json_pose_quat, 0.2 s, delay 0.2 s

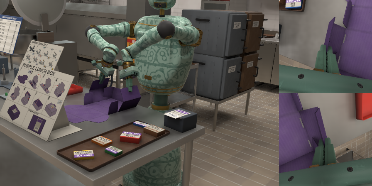R 434 -125 1016, -1 -42 -91, -1 -91 42, 1. L 435 116 1017, 32 40 -86, 0 -91 -42, 1. Base. Camera 1675 1295 1498, -72 -64 -28, -67 74 4
{"right": {"position": [0.434, -0.125, 1.016], "rotation": [0.214, 0.977, -0.005, -0.004], "gripper": 0.001}, "left": {"position": [0.435, 0.116, 1.017], "rotation": [0.212, -0.964, 0.036, -0.156], "gripper": 0.001}, "base": [0.000, 0.000, 0.000]}

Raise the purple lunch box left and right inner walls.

{"right": {"position": [0.433, -0.147, 1.000], "rotation": [0.184, 0.983, -0.002, -0.001], "gripper": 0.000}, "left": {"position": [0.434, 0.136, 1.000], "rotation": [0.183, -0.970, 0.032, -0.154], "gripper": 0.000}}
